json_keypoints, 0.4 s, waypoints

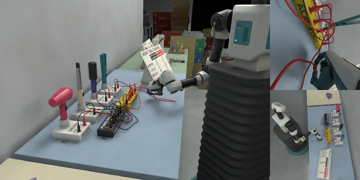R 254 -454 830, -46 -40 -79, 63 -78 2, 0, tips 17 36 105, 22 57 108, 6 44 63, -10 41 57, -22 41 51. Base. Camera 1016 750 1379, -43 -84 -34, -89 45 0
{"arm": {"points": [308.9, -406.7, 925.6, 247.3, -446.4, 830.1, 259.8, -461.9, 830.5], "thumb": [16.7, 35.6, 105.3], "index": [21.8, 56.7, 108.0], "middle": [6.5, 44.4, 63.5], "ring": [-9.9, 41.3, 56.5], "little": [-21.6, 41.4, 51.3]}, "base": [0.0, 0.0, 0.000]}

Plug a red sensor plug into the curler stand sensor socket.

{"arm": {"points": [320.5, -412.4, 1025.0, 275.6, -442.1, 917.3, 287.2, -458.5, 918.8], "thumb": [18.3, 42.1, 102.8], "index": [19.9, 49.1, 103.3], "middle": [6.5, 44.3, 63.4], "ring": [-10.3, 42.8, 55.6], "little": [-21.4, 41.7, 50.6]}, "base": [0.1, -0.1, 0.000]}
